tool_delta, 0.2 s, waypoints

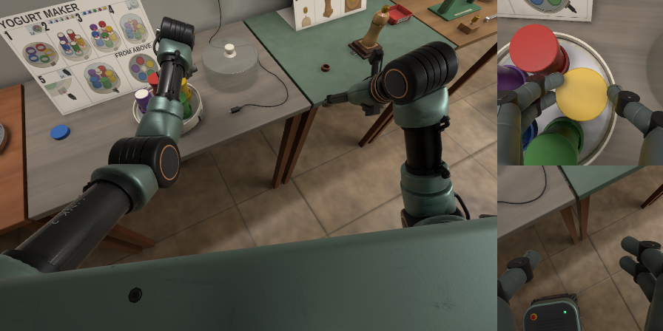R 254 431 407, -1 84 54, 100 0 1, 86, tips 0 -52 146, 12 51 147, -12 51 147. L -242 523 603, -32 86 40, 86 8 51, 48, tips 0 37 145, 12 -25 146, -12 -32 147. Base. Camera 638, 0 89 47, 100 0 0

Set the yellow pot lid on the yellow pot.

R500500500500500500501t500500500i500500500m500500500 L501501499500500500504t500502500i500498500m500497500 B500500500
